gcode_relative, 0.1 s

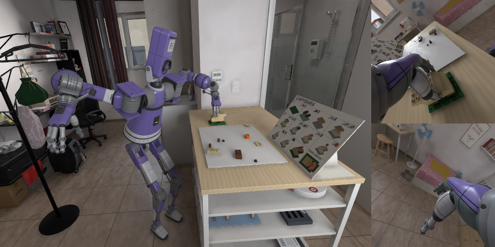R 208 -573 265, 0 0 -100, 54 -84 0, 96, tips 15 -12 123, 21 106 124, 4 106 125, -13 107 122. L 271 400 78, 0 0 -100, -65 76 0, 57, tips 15 -11 124, 24 -83 125, 7 -83 125, -10 -43 56. Base. Camera 915 -783 553, -58 73 -38, 80 60 -6

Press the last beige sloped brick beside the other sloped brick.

T2 G91 G1 X0.0 Y0.0 Z0.0 A0.0 B0.0 C0.0 S42.6
